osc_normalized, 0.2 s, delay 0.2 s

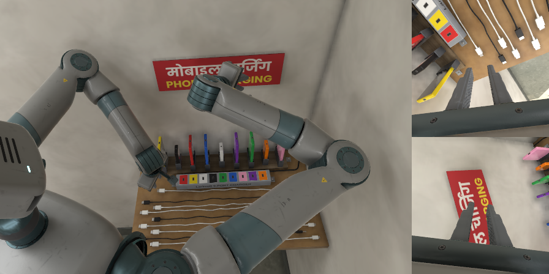R 685 -178 1370, 85 -8 -52, -49 23 -84, 26. L 460 77 1002, 24 25 -94, -97 5 -23, 30. Base. Camera -13 -384 1962, 59 29 -76, 38 -92 -6

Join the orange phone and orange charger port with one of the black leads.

[-0.010, -0.075, -0.277, -0.160, 0.145, -0.010, 0.59, -0.023, 0.030, -0.031, 0.049, 0.041, 0.064, 0.53, 0.000, 0.000, 0.000]
